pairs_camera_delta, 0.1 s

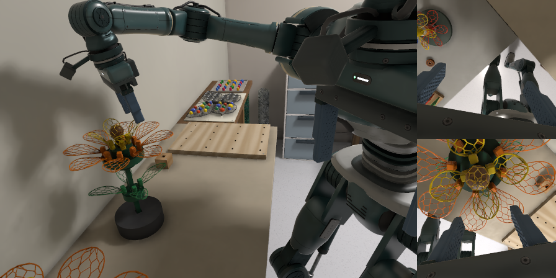R -177 -62 623, 23 80 55, -55 -37 75, 66. L 155 40 269, 8 88 46, -29 -42 86, 110. Base. Camera 518, -9 -88 -46

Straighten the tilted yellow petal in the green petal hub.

R: position x=+35 y=-19 z=+4 rotation rx=-3.4 ry=+0.5 rz=+6.2 | L: position x=+0 y=+0 z=+0 | base forward=+0 left=+0 turn_left=+0.0
